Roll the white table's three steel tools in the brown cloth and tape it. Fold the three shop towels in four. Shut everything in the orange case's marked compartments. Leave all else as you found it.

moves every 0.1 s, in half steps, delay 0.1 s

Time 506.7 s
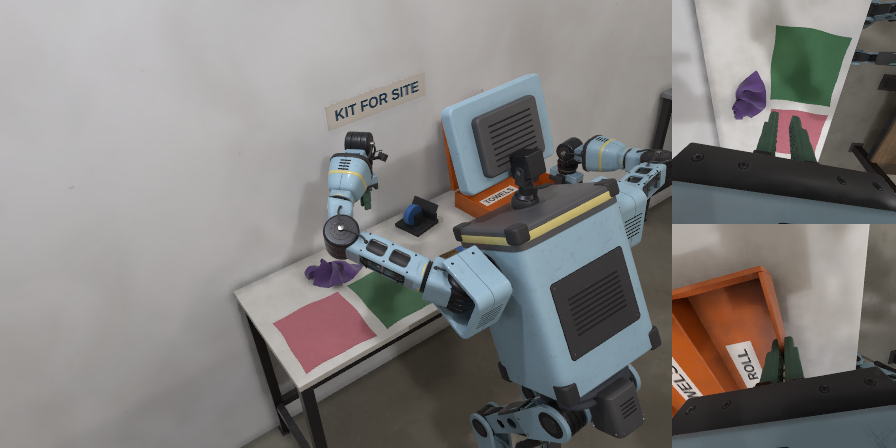C535 R683794671499600500554500416004e726729607 L497726593500600499542499409016e481704527

R517500482
R514500486
hold
hold
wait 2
R511500492498502500516
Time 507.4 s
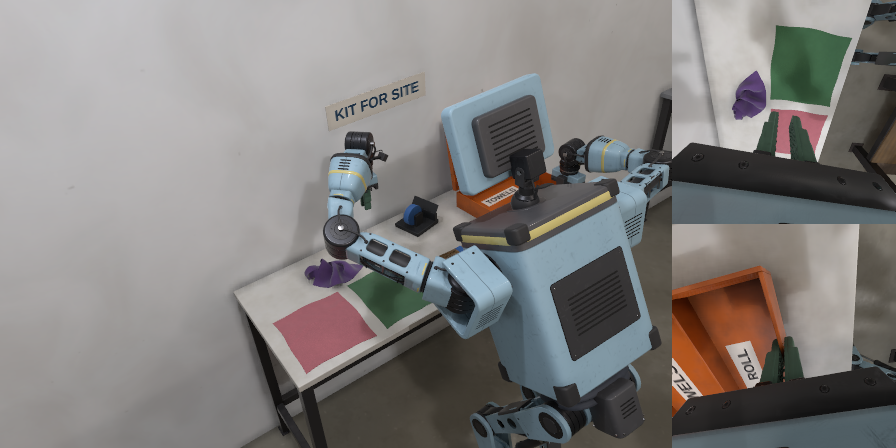C535 R684794670499600500553500415004e727728606 L497726593500600499542499409016e481704527

hold
R507498497500500500500
hold
hold
R500500500
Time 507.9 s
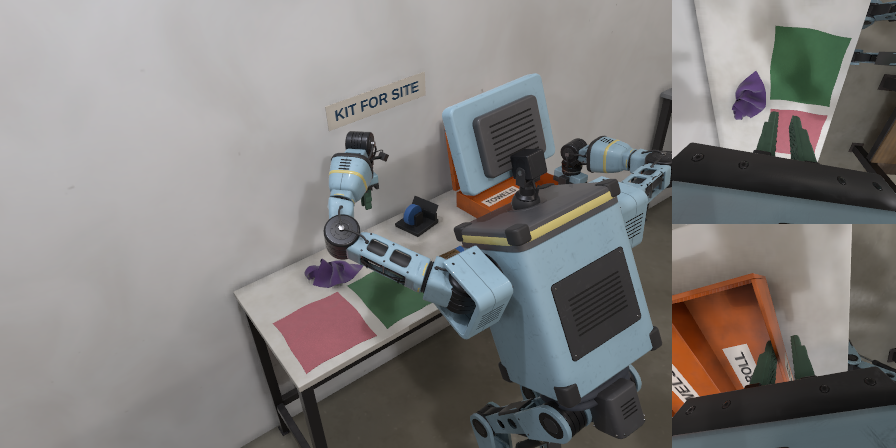C535 R686794669500600499552499415020e727728605 L497726593500600499542499409016e481704527

hold
hold
hold
R498472500 L507512505e502496502
R496446497 L517522511e502492498
R488438496 L523526512e504486499
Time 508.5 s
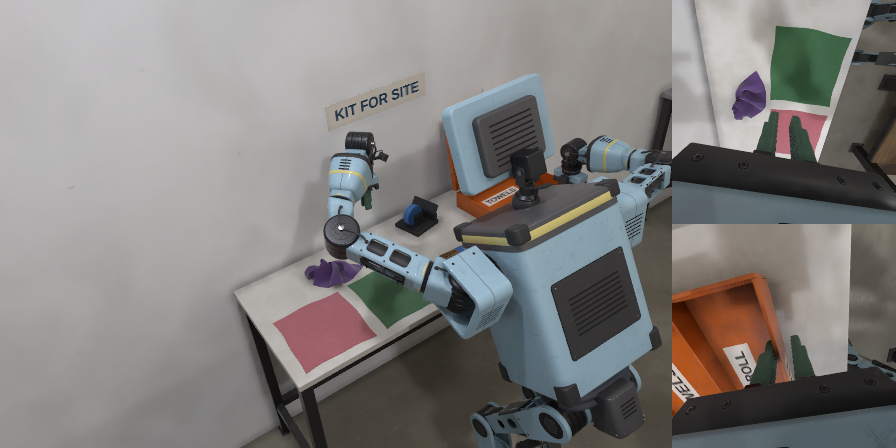C535 R686792669500600499552499415020e728728605 L497727593500600499542499409016e481704527

R481444493 L523526512500498500500e504488499
R467454489500502498500 L521526511e506486501
R454462485 L521528511e506486501
R442470481500502500500 L520526513
R435474478498504500500 L520526513
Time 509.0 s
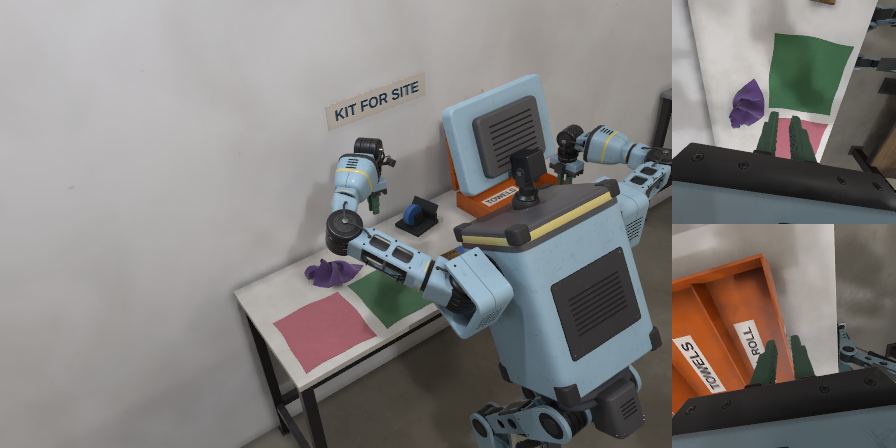C535 R677777666500600500551500414020e726726607 L504735597500600499543499410016e483700528

R431478477498504500500 L521528511500498500500
R429480477500504500500e476488527 L521528511502498500503
R427480475e473484530 L521526511
R427480477500502500500 L521526511
R427482477500504500500 L520530513500498500500
